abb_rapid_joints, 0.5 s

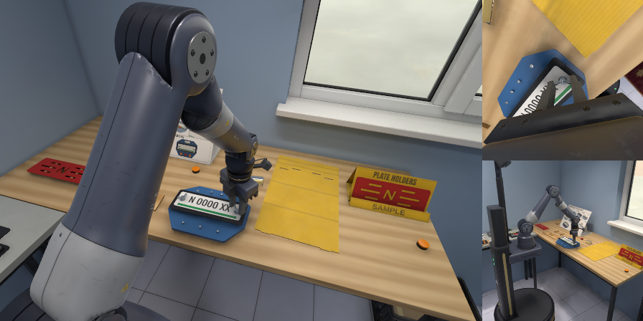R joints 13 46 89 0 45 -160, 508 -103 862, 0 0 -100, -55 -84 0, 31. Torso joints 515. Base. Camera 3 -216 1426, 78 17 -60, 25 -97 5
MoveAbsJ [13.0,46.0,88.9,0.0,45.0,-159.8], vmax, fine, tool0;
g_MoveTo 31.1;
Set_torso [514.6];
Set_base [0.0,0.0,0.0];

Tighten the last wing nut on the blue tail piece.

MoveAbsJ [13.0,46.0,89.0,-0.1,44.9,-141.2], vmax, fine, tool0;
g_MoveTo 0.3;
